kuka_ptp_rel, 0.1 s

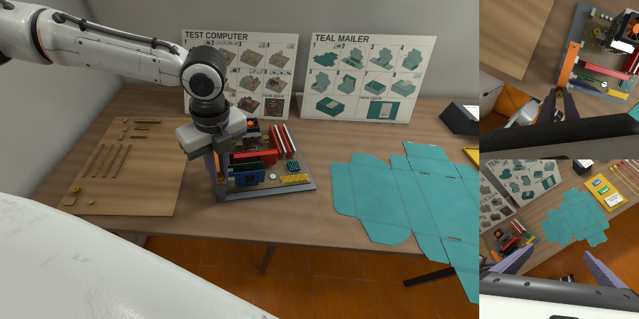R joints 120 56 -69 126 -72 107 -85, 369 -219 389, 42 3 -91, -34 -92 -19, 128. L joints 107 48 -112 119 95 -76 126, 389 194 120, 0 0 -100, 84 -54 0, 18. Torso joints 385. Base. Camera 141 31 530, 59 26 -77, 40 -92 0

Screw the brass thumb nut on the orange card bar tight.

L: PTP_REL {A1 -0.70, A2 0.10, A3 0.82, A4 -0.10, A5 -0.27, A6 -0.50, A7 -12.07}
L: GRIP(12.0)
